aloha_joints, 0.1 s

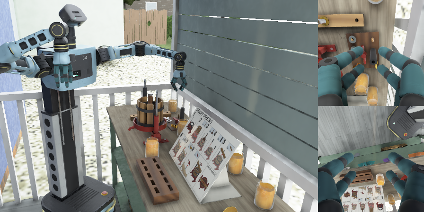R joints 134 71 -102 107 -67 114 91, 389 -331 435, 0 0 -100, -62 79 0, 57, tips 19 -37 131, 19 37 132, -19 36 131, -19 -36 131. L joints 110 65 -121 64 -76 83 43, 506 522 226, -1 -1 -100, 68 73 -1, 24, tips 19 20 131, 19 -20 131, -19 -20 131, -19 20 131. Torso joints 758. Base. Camera 1337 -1075 742, -49 80 -34, 85 53 2
[1.927, 1.134, -2.113, 1.115, -1.329, 1.450, 0.748, 0.22, 0.019, 0.020, 0.131, 0.019, -0.020, 0.131, -0.019, -0.020, 0.131, -0.019, 0.020, 0.131, 2.341, 1.237, -1.780, 1.867, -1.167, 1.986, 1.593, 0.51, 0.019, -0.037, 0.131, 0.019, 0.037, 0.132, -0.019, 0.036, 0.131, -0.019, -0.036, 0.131, 0.758, 0.000, 0.000, 0.000]

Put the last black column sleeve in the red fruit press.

[1.889, 1.132, -2.119, 1.105, -1.339, 1.393, 0.778, 0.21, 0.019, 0.020, 0.131, 0.019, -0.021, 0.131, -0.019, -0.020, 0.131, -0.019, 0.020, 0.131, 2.341, 1.238, -1.780, 1.868, -1.166, 1.987, 1.593, 0.51, 0.019, -0.036, 0.131, 0.019, 0.037, 0.131, -0.019, 0.036, 0.131, -0.019, -0.037, 0.131, 0.758, 0.000, 0.000, 0.000]
